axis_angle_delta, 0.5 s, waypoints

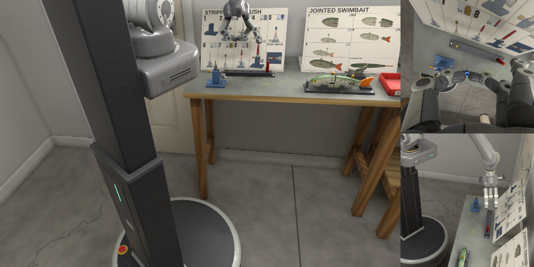R 626 185 1007, 5 1 -100, 78 -62 3, 4, tips 0 -15 157, 30 101 174, 0 12 160, -30 95 176. Base. Camera -343 -645 1471, 51 60 -62, 73 -68 -7

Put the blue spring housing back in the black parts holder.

position: 2.8 -0.7 -1.9; rotation: 0.00 -0.02 -1.00 51.6; gripper: 0.0; thumb: 0.0 0.5 -0.2; index: 0.0 -0.2 0.1; middle: 0.0 -0.6 -0.3; ring: 0.0 0.0 -0.1
base: 0.0 0.0 0.0
